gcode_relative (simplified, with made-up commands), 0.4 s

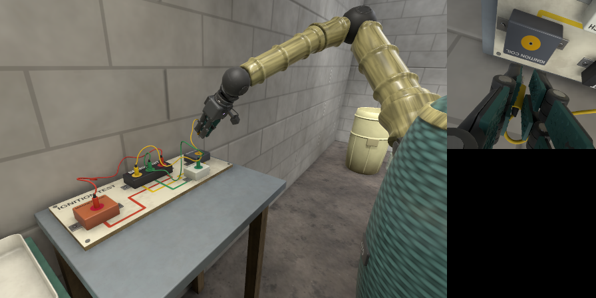R 718 -296 985, 60 -15 -79, 22 98 -1, 12. Camera 316 399 1221, 39 -85 -36, -91 -42 2

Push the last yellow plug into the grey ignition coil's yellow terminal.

G91 G1 X2.5 Y0.1 Z-19.9 A0.2 B-0.5 C-0.1 S0.0
